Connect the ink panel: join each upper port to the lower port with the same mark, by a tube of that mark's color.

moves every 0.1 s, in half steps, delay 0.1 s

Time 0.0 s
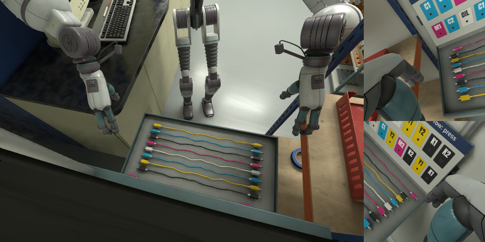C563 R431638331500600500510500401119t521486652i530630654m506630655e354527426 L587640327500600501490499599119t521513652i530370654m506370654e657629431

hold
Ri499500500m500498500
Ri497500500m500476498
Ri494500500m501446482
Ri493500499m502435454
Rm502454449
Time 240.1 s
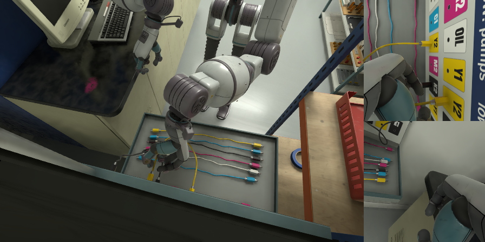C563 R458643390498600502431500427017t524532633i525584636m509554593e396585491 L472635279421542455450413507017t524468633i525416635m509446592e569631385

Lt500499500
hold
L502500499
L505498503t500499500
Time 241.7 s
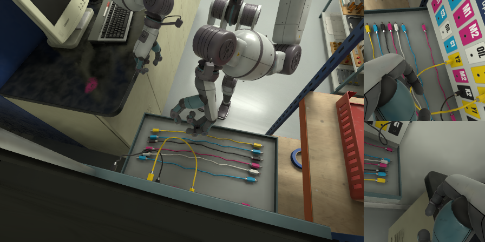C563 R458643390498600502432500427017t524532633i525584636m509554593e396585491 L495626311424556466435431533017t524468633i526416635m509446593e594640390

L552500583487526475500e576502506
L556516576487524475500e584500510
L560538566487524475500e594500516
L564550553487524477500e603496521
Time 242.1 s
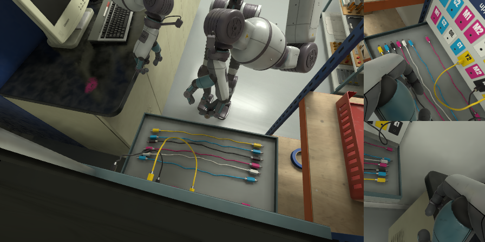C563 R458643390498600502432500427017t524532633i525584636m509554593e396585491 L507628328430566472431448550017t524468633i526416635m509446593e611641392

L569566545490522478500e609494526
L569568541490522478500
L570570543490522478500
L569570541488522478500
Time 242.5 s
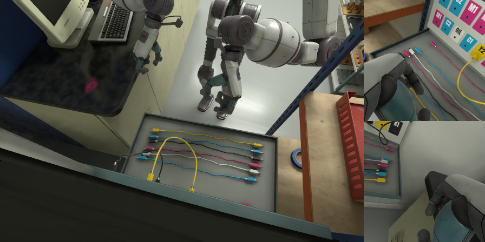C563 R458643390498600502432500427017t524532633i525584636m509554593e396585491 L521642338438575477433464565017t524468633i526416635m509446593e632640397

L569572541487522477500e606468529
L569570541487522477500e602460524
L569568541488522478500e596458525
L570572543488522478500e588458527
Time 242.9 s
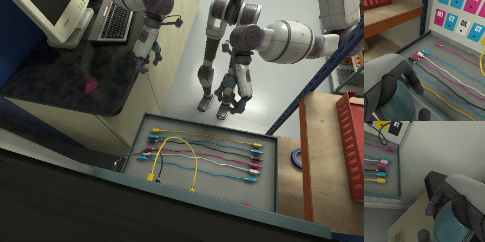C563 R458642390498600502432500427017t524532633i525584636m509554593e396585491 L536656347447582479440482578017t524468633i526416635m509446593e654634404

L567568540488520478500e579456524
L562562537490518480500e568458521
L550550530491514484500e550466517
L536538523495510489500
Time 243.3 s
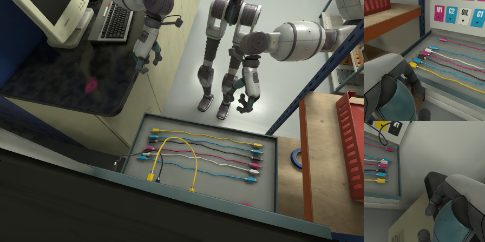C563 R458642390498600502432500427017t524532633i525584636m509554593e396585491 L550670355457588479450496587017t524468633i526416635m509446593e671625409

L518520512496506495500
hold
hold
hold
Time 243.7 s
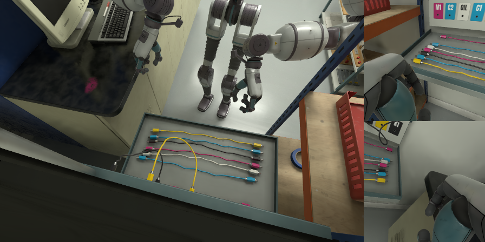C563 R458643390498600502431500427017t524532633i525584636m509554593e396585491 L553674357460589478453500588017t524468633i526416635m509446593e676622411

hold
B499499505
B498496518
B496493536
B493489552
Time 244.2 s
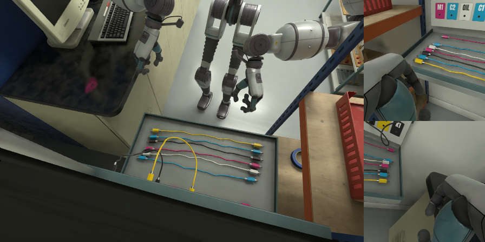C563 R460643389498600502433500426017t524532633i525584636m509554593e396585489 L556674357460589478452500587017t524468633i526416635m509446593e677622414

B492487563
L501498502500500500500 B491486568
B492486567
B493487561
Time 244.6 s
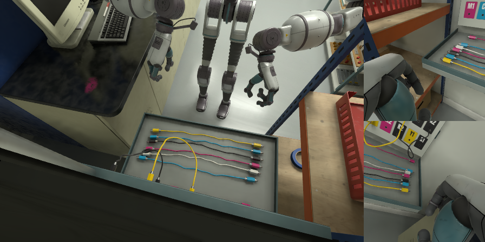C563 R475643379497600501446500416017t524532633i525584636m509554593e395585466 L575674364464589471437500578017t524468633i526416635m509446593e685622440

B494490550
B496493534
B498497515
hold
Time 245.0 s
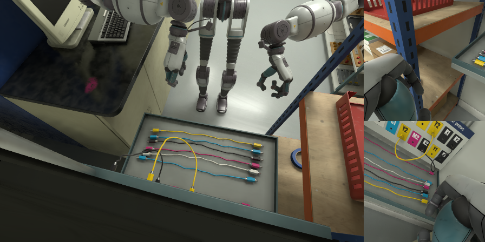C563 R489643373497600501460500409017t524532633i525584636m509554593e397585447 L590674373469589466427500568017t524468633i526416635m509446593e688622464

hold
hold
hold
hold
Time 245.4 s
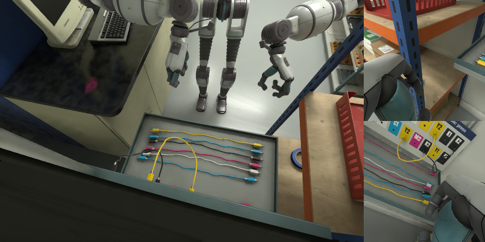C563 R490643372497600501460500408017t524532633i525584636m509554593e397585447 L591674373469589466426500568017t524468633i526416635m509446593e688622465

Rt503501501i500503501m500500501
Rt528516503i499523508m499502518
Rt552538495i501556506m497531552
Rt555559478i507575490m497593554
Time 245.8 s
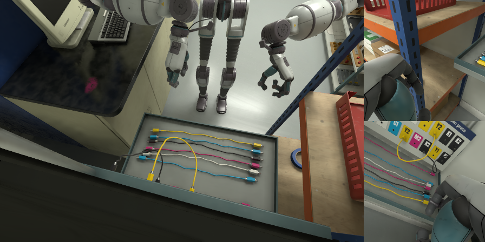C563 R490643372497600501460500408017t533536636i525592639m509554598e397585447 L590674373469589466426500568017t524468633i526416635m509446593e688622465

Rt530568462i509564476m499628510
Rt493561461i510530483m501598478
Rt484537474i507511490m501544473
Rt489515490i504505495m500511489
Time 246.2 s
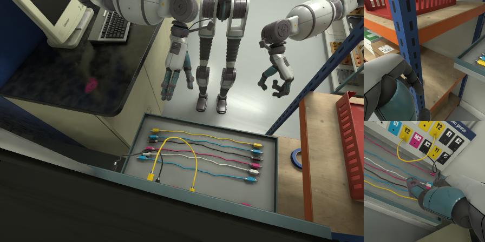C563 R490643372497600501460500408043t587612602i533672625m506678637e397585447 L591674373469589466426500568017t524468633i526416635m509446593e688622465

Rt495506496
R506502498t497502499 L496498501
R519506493t497500502 L490492503503504497500
R538512487502502499500t499499502 L479488508506510492500
